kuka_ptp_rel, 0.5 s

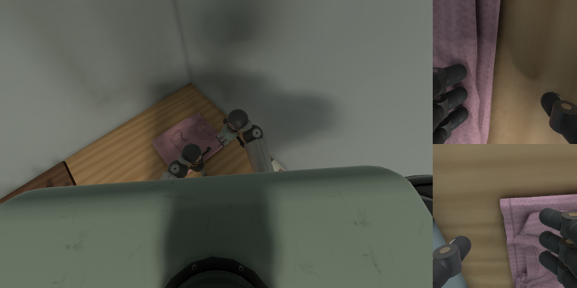R joints -4 -5 -11 113 -33 -99 -82, 449 -91 112, 20 5 -98, -57 82 -8, 64, tips 0 -42 145, 23 40 146, 0 40 146, -23 40 146. L joints -14 10 -31 114 -10 -96 78, 315 80 36, 3 2 -100, -80 -60 -3, 69, tips 0 44 145, 23 -43 147, 0 -43 147, -23 -43 147. Torso joints 863. Base. Head -4 66. Camera 112 -4 787, 40 -3 -91, -7 -100 0

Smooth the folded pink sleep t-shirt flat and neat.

R: PTP_REL {A1 0.01, A2 0.09, A3 -0.08, A4 -0.08, A5 0.00, A6 0.10, A7 0.10}
L: PTP_REL {A1 -1.84, A2 -1.23, A3 3.46, A4 7.17, A5 -1.14, A6 -5.50, A7 0.39}
L: GRIP(109.7)
L: SET_thumb({thumb_x 0.0, thumb_y 17.6, thumb_z 0.2})
L: SET_index({index_x 0.0, index_y -15.9, index_z 0.5})
L: SET_middle({middle_x 0.0, middle_y -15.6, middle_z 0.4})
L: SET_ring({ring_x 0.0, ring_y -16.1, ring_z 0.0})
